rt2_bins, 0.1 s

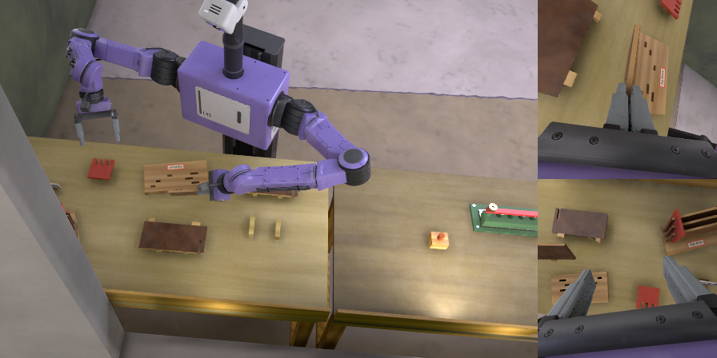R 432 -267 311, 43 29 -85, 61 -79 4, 94. L 368 41 142, 1 -69 -73, -80 -44 40, 7. Base. Camera 1199 557 1666, -53 -18 -83, -40 91 6

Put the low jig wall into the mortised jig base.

0 128 128 128 128 128 128 0 124 110 127 133 118 130 255 128 128 128
